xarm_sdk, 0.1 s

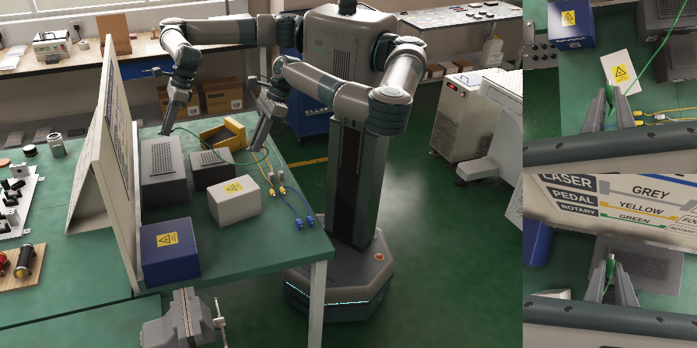R 649 -305 281, 36 -22 -91, -51 -86 1, 17. L 537 2 282, 36 -22 -91, -51 -86 1, 16. Base. Camera 1336 789 968, -59 -56 -58, -67 74 -4
right.set_servo_cartesian([649.2, -304.9, 280.6, 179.6, -24.7, -30.7])
right.set_gripper_position(110)
left.set_servo_cartesian([536.6, 1.9, 281.7, 179.5, -24.7, -30.5])
left.set_gripper_position(108)
base.move(0.0, 0.0, 0.0)

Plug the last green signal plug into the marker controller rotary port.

right.set_servo_cartesian([645.1, -307.6, 282.3, 179.9, -24.7, -30.8])
right.set_gripper_position(2)
left.set_servo_cartesian([532.6, -1.3, 284.0, 179.9, -24.8, -30.6])
left.set_gripper_position(0)
base.move(-39.2, -27.9, -0.6)
